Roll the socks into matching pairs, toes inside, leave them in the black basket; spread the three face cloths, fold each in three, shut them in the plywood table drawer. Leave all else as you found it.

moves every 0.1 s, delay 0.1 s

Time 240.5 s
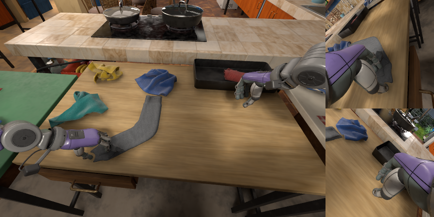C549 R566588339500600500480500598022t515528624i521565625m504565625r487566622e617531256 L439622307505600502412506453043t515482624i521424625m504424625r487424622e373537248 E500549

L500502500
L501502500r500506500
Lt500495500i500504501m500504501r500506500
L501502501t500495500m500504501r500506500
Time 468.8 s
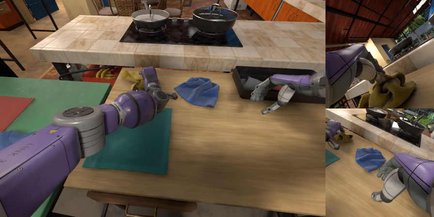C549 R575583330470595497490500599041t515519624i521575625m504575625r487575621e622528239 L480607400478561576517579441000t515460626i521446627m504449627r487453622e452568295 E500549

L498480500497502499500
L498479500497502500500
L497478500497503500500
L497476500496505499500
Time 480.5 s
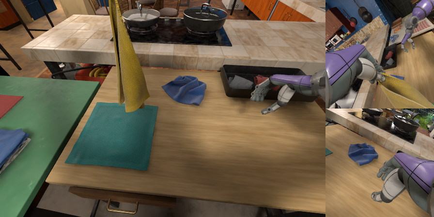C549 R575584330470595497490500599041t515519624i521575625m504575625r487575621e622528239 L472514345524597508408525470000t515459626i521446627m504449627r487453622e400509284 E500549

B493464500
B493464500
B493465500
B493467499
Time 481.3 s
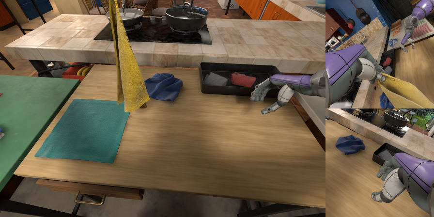C549 R575584330470595497490500599041t515519624i521575625m504575625r487575621e622528239 L472514345523597508408525470000t515459626i521446627m504449627r487453622e399509285 E500549

B498486500
B499491500
hold
hold
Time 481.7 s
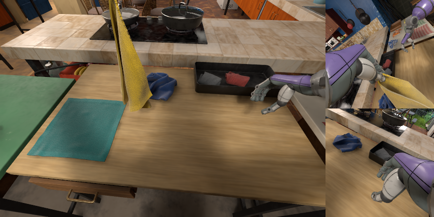C549 R575584330470595497490500599041t515519624i521575625m504575625r487575621e622528239 L472514345523597508408525470000t515459626i521446627m504449627r487453622e399509285 E500549

hold
hold
hold
hold
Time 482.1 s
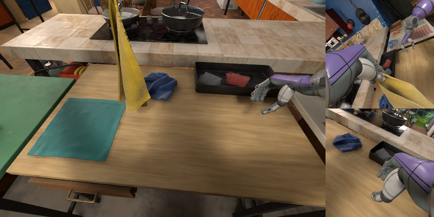C549 R575584330470595497490500599041t515519624i521575625m504575625r487575621e622528239 L472514345524597508408525470000t515459626i521446627m504449627r487453622e400509285 E500549

hold
hold
hold
hold
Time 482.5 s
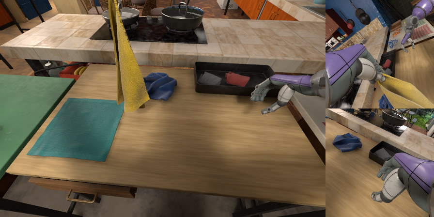C549 R575584330470595497490500599041t515519624i521575625m504575625r487575621e622528239 L472514345524597508408525470000t515459626i521446627m504449627r487453622e400509285 E500549

hold
hold
hold
hold
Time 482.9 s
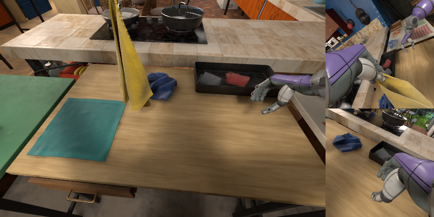C549 R575584330470595497490500599041t515519624i521575625m504575625r487575621e622528239 L472514345524597508408525470000t515459626i521446627m504449627r487453622e400509285 E500549

hold
hold
hold
hold
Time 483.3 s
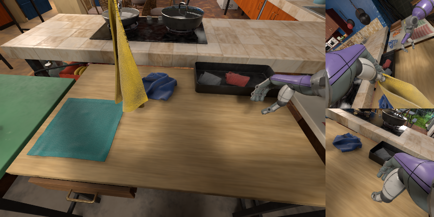C549 R575584330470595497490500599041t515519624i521575625m504575625r487575621e622528239 L472514345524597508408525470000t515459626i521446627m504449627r487453622e400508284 E500549

hold
hold
hold
hold
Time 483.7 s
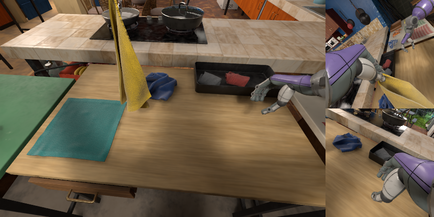C549 R575584330470595497490500599041t515519624i521575625m504575625r487575621e622528239 L472514345524597508408525470000t515459626i521446627m504449627r487453622e400508285 E500549

hold
hold
hold
hold
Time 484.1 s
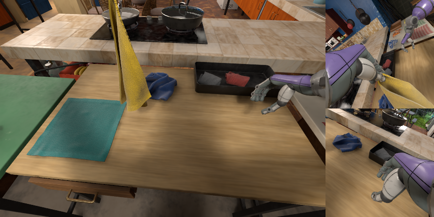C549 R575584330470595497490500599041t515519624i521575625m504575625r487575621e622528239 L472514345524597508408525470000t515459626i521446627m504449627r487453622e400508285 E500549

hold
hold
hold
hold
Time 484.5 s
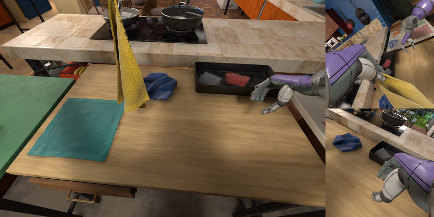C549 R575584330470595497490500599041t515519624i521575625m504575625r487575621e622528239 L472514345524597508408525470000t515459626i521446627m504449627r487453622e400508285 E500549

hold
hold
hold
hold
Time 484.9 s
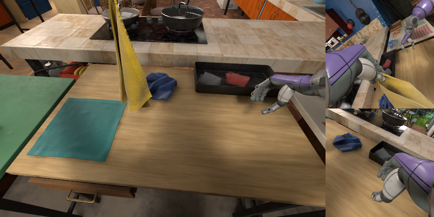C549 R575584330470595497490500599041t515519624i521575625m504575625r487575621e622528239 L472514345524597508408525470000t515459626i521446627m504449627r487453622e400508285 E500549

hold
hold
hold
hold
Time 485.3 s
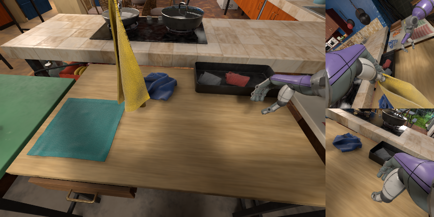C549 R575584330470595497490500599041t515519624i521575625m504575625r487575621e622528239 L472514345524597508408525470000t515459626i521446627m504449627r487453622e400508285 E500549

hold
hold
hold
hold
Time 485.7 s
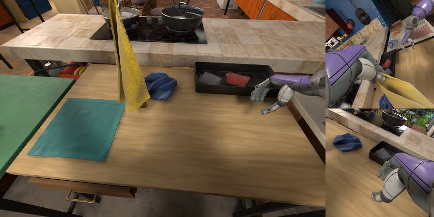C549 R575584330470595497490500599041t515519624i521575625m504575625r487575621e622528239 L472514345524597508408525470000t515459626i521446627m504449627r487453622e400508285 E500549

hold
hold
hold
hold
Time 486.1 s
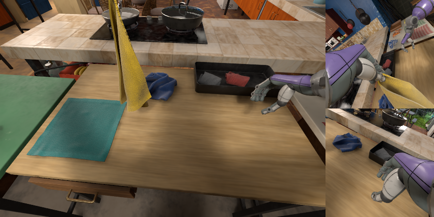C549 R575584330470595497490500599041t515519624i521575625m504575625r487575621e622528239 L472514345524597508408525470000t515459626i521446627m504449627r487453622e400508285 E500549

hold
hold
hold
hold
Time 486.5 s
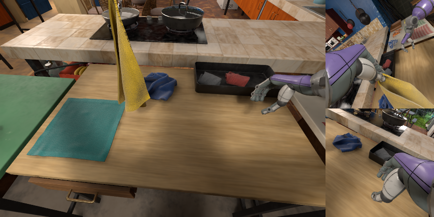C549 R575584330470595497490500599041t515519624i521575625m504575625r487575621e622528239 L472514345524597508408525470000t515459626i521446627m504449627r487453622e400508285 E500549

hold
hold
hold
hold
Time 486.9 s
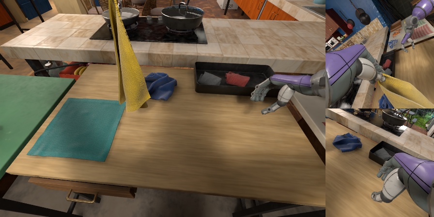C549 R575584330470595497490500599041t515519624i521575625m504575625r487575621e622528239 L472514345524597508408525470000t515459626i521446627m504449627r487453622e400508285 E500549

hold
hold
hold
hold
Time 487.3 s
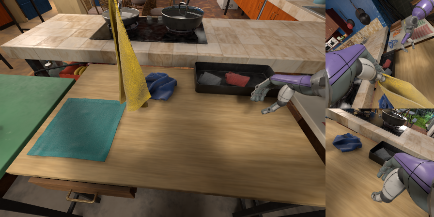C549 R575584330470595497490500599041t515519624i521575625m504575625r487575621e622528239 L472514345524597508408525470000t515459626i521446627m504449627r487453622e400508285 E500549

hold
hold
hold
hold
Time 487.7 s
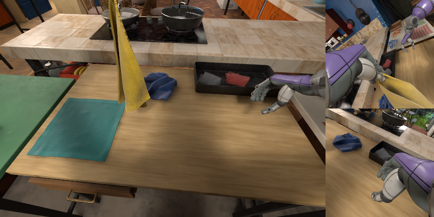C549 R575584330470595497490500599041t515519624i521575625m504575625r487575621e622528239 L472514345524597508408525470000t515459626i521446627m504449627r487453622e400508285 E500549

hold
hold
hold
hold
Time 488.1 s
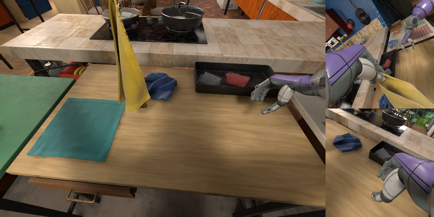C549 R575584330470595497490500599041t515519624i521575625m504575625r487575621e622528239 L472514345524597508408525470000t515459626i521446627m504449627r487453622e400508285 E500549

hold
hold
hold
hold
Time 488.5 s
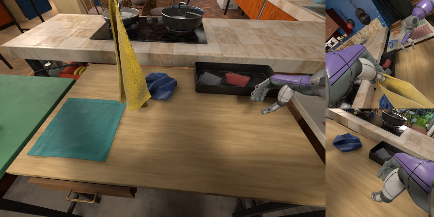C549 R575584330470595497490500599041t515519624i521575625m504575625r487575621e622528239 L472514345524597508408525470000t515459626i521446627m504449627r487453622e400508285 E500549

hold
hold
hold
hold
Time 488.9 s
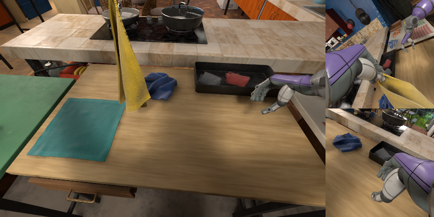C549 R575584330470595497490500599041t515519624i521575625m504575625r487575621e622528239 L472514345524597508408525470000t515459626i521446627m504449627r487453622e400508285 E500549

hold
hold
hold
hold
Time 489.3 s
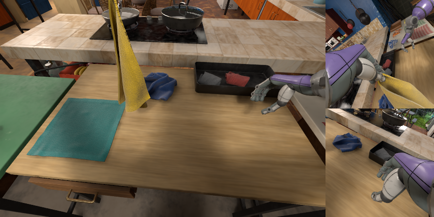C549 R575584330470595497490500599041t515519624i521575625m504575625r487575621e622528239 L472514345524597508408525470000t515459626i521446627m504449627r487453622e400508285 E500549

hold
R496499504500499503500t500499500m500501500r500501500
R492498508499499505500
R489498510499499506500
R487497511499498507500
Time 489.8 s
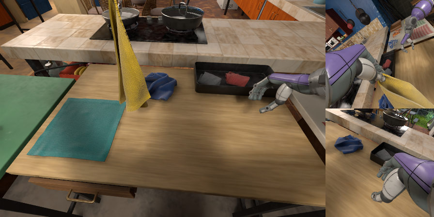C549 R572583332466594496489500599042t515518624i521575625m504575625r487576621e621527243 L472514345523597508408525470000t515459626i521446627m504449627r487453622e400509285 E500549

R485497512498498508500
R484497512498498509500
R482497512499498510500
R480497512499498510500
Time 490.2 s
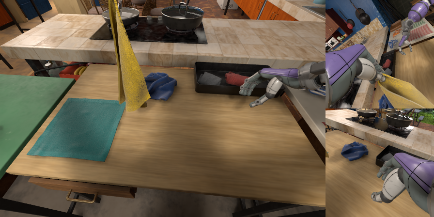C549 R566582336456589492486501599042t515518624i521575625m504576625r487576621e620525248 L472514345523597508408525470000t515459626i521446627m504449627r487453622e400509285 E500549

R478497512498497511500
R478498511498497511500
R476498510498497511500e494515514
R474498509498497512500e494526514
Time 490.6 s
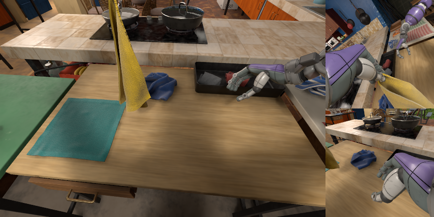C549 R556580341443581488481501598042t515518624i521575625m504576625r487576621e617526256 L472514345523597508408525470000t515459626i521446627m504449627r487453622e400508284 E500549

R474500507498498512500e494529511
R473500505498498512500e493530510
R472499504498497513500e491529510
R471500502497497513500e489528511
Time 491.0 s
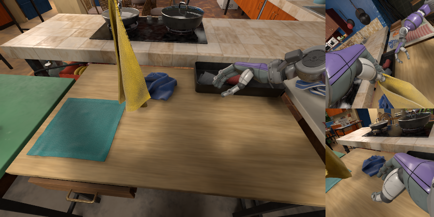C549 R542579345428567482476501597042t515518624i521575625m504576625r487576621e613541263 L472513345524597508408525470000t515459626i521446627m504449627r487453622e400508284 E500549

R470501501497497512500e488526511
R469501500497496511500e487525511
R469501500497496511500e486524511
R469501500496497511500e485523510
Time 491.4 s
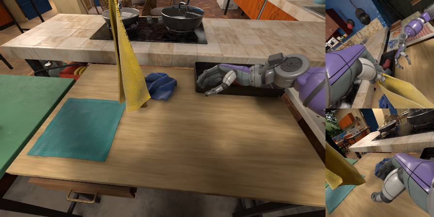C549 R530579345420554476471501596042t515518624i521575625m504576625r487576621e609549267 L472514345523597508408525470000t515459626i521446627m504449627r487453622e400509284 E500549

R468501499496497510500e483522510
R469501498497497510500e483521509
R471502498497497509500e483521507
R472501497497497508500e483520507
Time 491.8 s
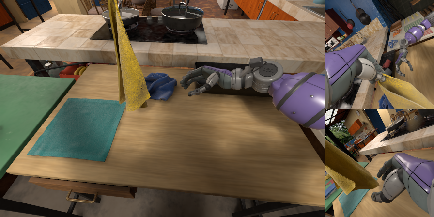C549 R516579344414539469466501594042t515518624i521575625m504576625r487576621e602559271 L472514345524597508408525470000t515459626i521446627m504449627r487453622e400508285 E500549

R474501497497497508500e484518505
R475501496498498508500e484517504
R477501496498498507500e486515503
R482501496498498505500e487513502
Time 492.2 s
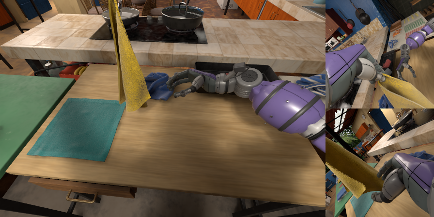C549 R504579343411527464462500593042t515518624i521575625m504576625r487576621e594567274 L472514345523597508408525470000t515459626i521446627m504449627r487453622e400508284 E500549

R490501498499499503500
R497500500
hold
hold
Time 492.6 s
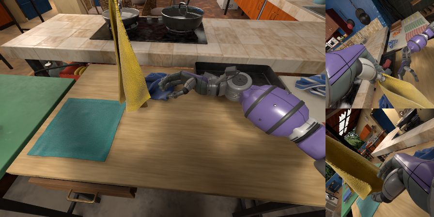C549 R499579342410522462461500592042t515518624i521575625m504576625r487576621e591571274 L472514345524597508408525470000t515459626i521446627m504449627r487453622e400509285 E500549

R496500499t500502500i500498500m500498500r500498500
R491500498t501503500i500499500m500499500r500497500
R488500497t501510499i500496500m500498500e494507500
R487501496499500500500t500501500i500500501m500500501e493507500
